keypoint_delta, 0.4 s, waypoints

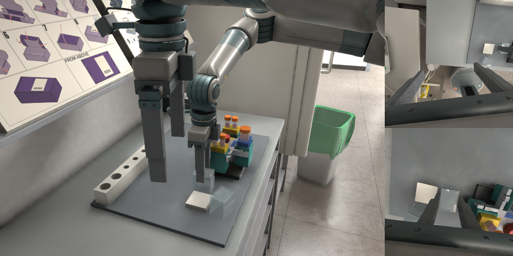R 19 516 730, -1 100 0, 30 0 95, 43. L -44 254 428, 0 100 0, 16 0 99, 128. Base. Camera 1484, -1 45 89, 100 2 0

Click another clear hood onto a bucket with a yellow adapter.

R503441504503501509498501491 L500500500500500500500500500 B500500500
